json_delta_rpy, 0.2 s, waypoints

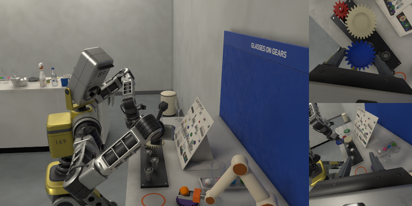R 307 -426 342, 46 73 -51, 85 -53 0, 52. L 316 -15 151, 25 10 -96, 35 -94 0, 85. Base. Camera 5 -1307 769, 28 91 -31, 95 -30 -2

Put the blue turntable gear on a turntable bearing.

{"right": {"position": {"x": 0.1, "y": -0.2, "z": -0.1}, "rotation": {"roll": 0.1, "pitch": 0.0, "yaw": 0.0}}, "left": {"position": {"x": -11.9, "y": -37.2, "z": -20.0}, "rotation": {"roll": -0.3, "pitch": 0.4, "yaw": 5.0}, "grip": 0.68}, "base": {"forward": -0.2, "left": -0.1, "turn_left": 0.0}}
